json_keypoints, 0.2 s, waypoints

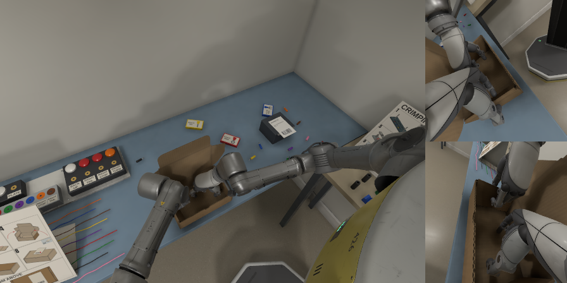R 521 -46 19, -5 -4 -100, 75 65 -7, 43, tips 12 10 131, 16 93 132, 7 47 80, -11 44 71. L 559 88 49, 16 29 -95, 24 92 32, 10, tips 17 -33 122, 18 -71 124, 7 -47 79, -11 -44 70. Base. Camera 224 261 927, 40 -46 -79, -74 -67 2
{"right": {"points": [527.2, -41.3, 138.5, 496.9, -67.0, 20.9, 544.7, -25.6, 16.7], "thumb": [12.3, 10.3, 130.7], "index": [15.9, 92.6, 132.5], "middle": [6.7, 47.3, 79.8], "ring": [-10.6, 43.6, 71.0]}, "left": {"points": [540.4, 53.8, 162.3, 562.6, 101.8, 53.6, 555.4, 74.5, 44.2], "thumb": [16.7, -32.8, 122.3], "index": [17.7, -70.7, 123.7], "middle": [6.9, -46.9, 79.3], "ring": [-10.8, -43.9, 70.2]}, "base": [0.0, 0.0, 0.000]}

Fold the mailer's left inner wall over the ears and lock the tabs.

{"right": {"points": [530.2, -39.7, 127.3, 493.6, -71.4, 11.8, 547.5, -24.9, 4.2], "thumb": [12.4, 10.6, 131.0], "index": [14.3, 109.4, 131.2], "middle": [6.7, 47.7, 79.5], "ring": [-10.6, 43.6, 71.1]}, "left": {"points": [547.1, 69.5, 155.6, 562.8, 97.7, 39.6, 557.9, 78.7, 36.1], "thumb": [17.3, -44.6, 118.1], "index": [20.2, -56.6, 118.1], "middle": [6.9, -46.8, 76.6], "ring": [-10.8, -43.7, 67.2]}, "base": [0.2, 0.0, 0.000]}
